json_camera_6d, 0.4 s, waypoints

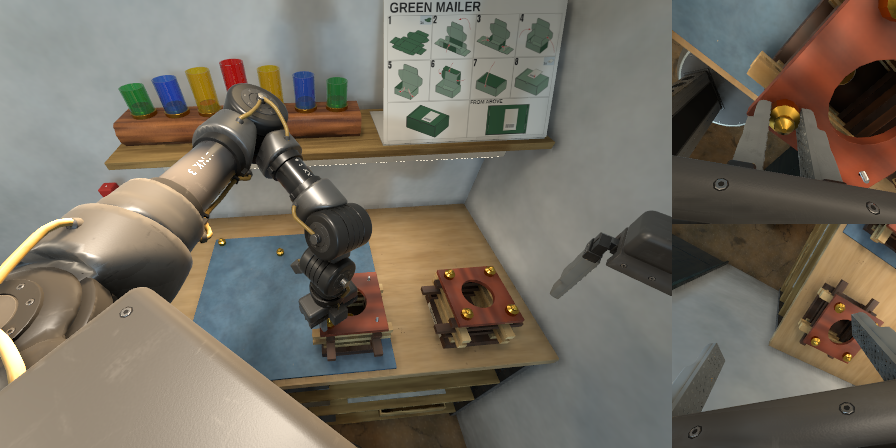R 319 107 307, 0 70 72, -73 -49 47, 110. L -14 218 617, 0 70 72, 83 -40 38, 23. Base. Head 32 46. Camera 763, 0 -70 -72
{"right": {"position": [0.319, 0.107, 0.307], "rotation": [-0.682, 0.525, -0.509, -0.731, -0.491, 0.474], "gripper": 0.110}, "left": {"position": [-0.014, 0.218, 0.617], "rotation": [-0.553, -0.598, 0.580, 0.833, -0.398, 0.384], "gripper": 0.023}, "base": [0.000, 0.000, 0.000], "head": [0.555, 0.800]}

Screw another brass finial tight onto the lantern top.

{"right": {"position": [0.320, 0.107, 0.307], "rotation": [-0.682, 0.525, -0.509, -0.731, -0.491, 0.474], "gripper": 0.110}, "left": {"position": [-0.014, 0.218, 0.618], "rotation": [0.299, -0.685, 0.665, 0.954, 0.213, -0.209], "gripper": 0.016}, "base": [0.000, 0.000, 0.000], "head": [0.554, 0.800]}
